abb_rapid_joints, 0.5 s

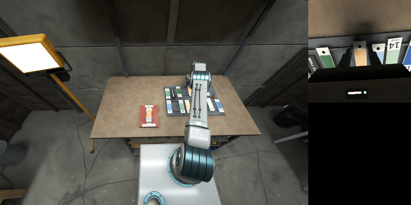R joints 14 77 -9 42 10 62 -21, 733 -208 39, 0 1 -100, 0 -100 -1, 43. Torso joints 554. Base. Camera -2 148 796, 59 -2 -81, -3 -100 0
MoveAbsJ [14.4,76.9,-8.5,41.6,10.0,62.1,-21.3], vmax, fine, tool0;
g_MoveTo 43.1;
Set_torso [554.3];
Set_base [0.0,0.0,0.0];

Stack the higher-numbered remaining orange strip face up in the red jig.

MoveAbsJ [14.7,80.5,-8.5,35.8,9.9,64.1,-20.7], vmax, fine, tool0;
g_MoveTo 42.5;
